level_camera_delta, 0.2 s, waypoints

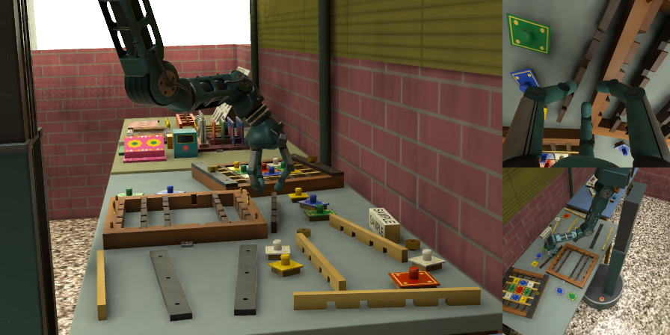R 26 361 1668, -1 100 0, -99 -1 12, 37, tips 0 -27 152, 23 13 152, -23 13 153. Base. Camera 438, -1 19 98, 100 3 0

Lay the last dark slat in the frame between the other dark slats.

R508515502500493500499i500500500m500501500 B500500500
